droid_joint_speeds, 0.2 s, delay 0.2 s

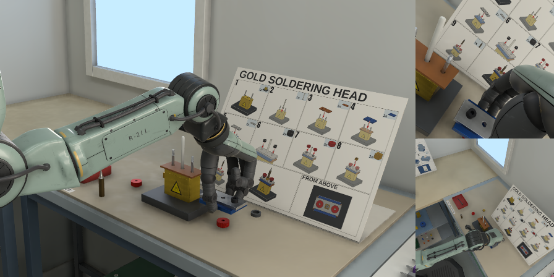R joints 5 -3 109 9 -70 -15, 553 7 920, 0 0 -100, 99 16 0, 48, tips 19 22 149, 31 89 150, 8 90 150, -13 48 73. Torso joints 786. Camera -101 -682 1360, 63 71 -32, 76 -65 4

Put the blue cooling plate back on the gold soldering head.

[-0.23, 0.11, 0.36, -0.15, -0.44, 0.27, 0.71, 0.000, 0.000, 0.000, 0.001, 0.005, 0.000, 0.000, 0.000, 0.000, 0.000, 0.003, -0.005, 0.000]
